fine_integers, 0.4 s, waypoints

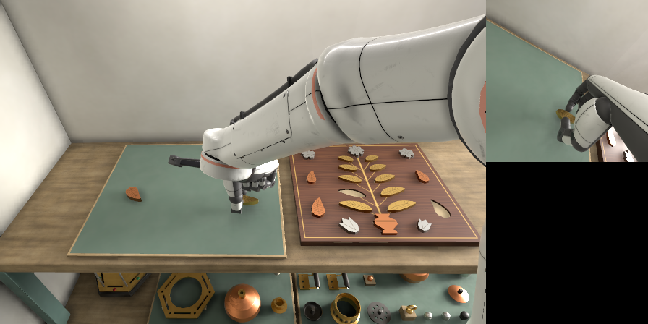R 472 352 36, 0 1 -100, 100 -7 0, 7, tips 24 45 155, 25 84 158, 9 63 92, -14 60 82, -30 59 74. Base. Camera -35 213 605, 74 19 -65, 22 -97 -4
47215,35187,3607,-22876,-21352,-127,657,2421,4544,15543,2523,8366,15750,919,6297,9176,-1418,5981,8215,-3046,5863,7432,0,0,0

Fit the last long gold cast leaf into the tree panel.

49282,29106,4445,-26557,-16555,-175,0,2520,5845,14940,2724,7175,15130,920,6401,8949,-1412,6100,8032,-3014,5897,7355,-9,8,1
